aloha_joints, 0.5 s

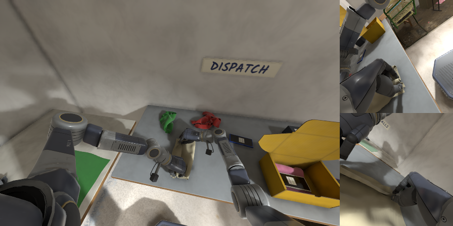R joints 3 41 -18 37 82 -70 -96, 572 25 26, 7 50 -86, 12 85 51, 0, tips 15 37 125, 17 52 126, 7 45 63, -10 43 56, -22 42 51. L joints 34 76 -124 95 95 -24 -36, 372 22 16, 0 -1 -100, -4 100 -1, 6, tips 15 -31 124, 16 -61 125, 6 -43 73, -9 -41 64, -21 -40 58. Torso joints 615. Base. Head 10 42. Camera 117 15 683, 73 13 -67, 17 -98 0
[0.598, 1.327, -2.170, 1.663, 1.659, -0.424, -0.635, 0.06, 0.015, -0.031, 0.124, 0.016, -0.061, 0.125, 0.006, -0.043, 0.073, -0.009, -0.041, 0.064, -0.021, -0.040, 0.058, 0.046, 0.716, -0.308, 0.646, 1.439, -1.221, -1.683, 0.00, 0.015, 0.037, 0.125, 0.017, 0.052, 0.126, 0.007, 0.045, 0.063, -0.010, 0.043, 0.056, -0.022, 0.042, 0.051, 0.615, 0.000, 0.000, 0.000, 0.175, 0.735]

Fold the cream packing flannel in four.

[0.583, 1.340, -2.179, 1.667, 1.635, -0.419, -0.597, 0.06, 0.015, -0.031, 0.124, 0.016, -0.061, 0.125, 0.006, -0.043, 0.073, -0.009, -0.041, 0.065, -0.021, -0.040, 0.057, 0.041, 0.757, -0.452, 0.767, 1.174, -1.187, -1.377, 0.00, 0.016, 0.050, 0.121, 0.018, 0.040, 0.122, 0.007, 0.044, 0.063, -0.010, 0.043, 0.056, -0.021, 0.041, 0.051, 0.615, 0.000, 0.000, 0.000, 0.175, 0.735]
